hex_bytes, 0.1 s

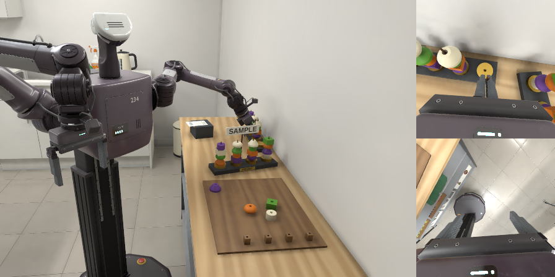R -301 384 684, 0 100 0, -62 0 -78, 110. L 268 594 1541, 56 82 11, 19 0 -98, 3. Base. Camera 702, 1 38 92, 100 -3 0

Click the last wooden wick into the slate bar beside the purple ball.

80080080080080080000085B7FB84F800800800FFF800800800
